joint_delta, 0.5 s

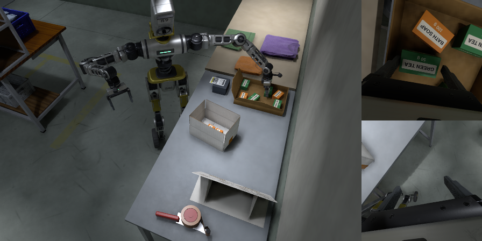R joints 68 78 -49 121 89 -90 21, 407 -321 308, 32 11 -94, 34 -94 0, 110. L joints 72 88 -121 52 121 -39 14, 250 746 40, 13 20 -97, 85 -53 0, 104. Torso joints 471. Base. Camera 1503 -121 1411, -63 9 -77, 19 98 -4

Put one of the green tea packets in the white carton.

R500499500500499499501500 L464471489464569520463474 B500500500
